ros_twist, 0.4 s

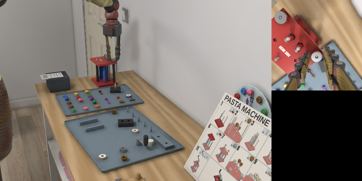R 819 101 164, 0 0 -100, 65 -76 0, 31. Base. Camera -209 -1566 745, 53 76 -37, 81 -58 -1

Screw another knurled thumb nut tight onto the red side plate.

twist: {linear: {x: -0.001, y: 0.000, z: 0.000}, angular: {x: -0.01, y: 0.01, z: 2.07}}
gripper: {position: 0.031}
cmd_vel: {linear: {x: 0.000, y: 0.000}, angular: {z: 0.000}}
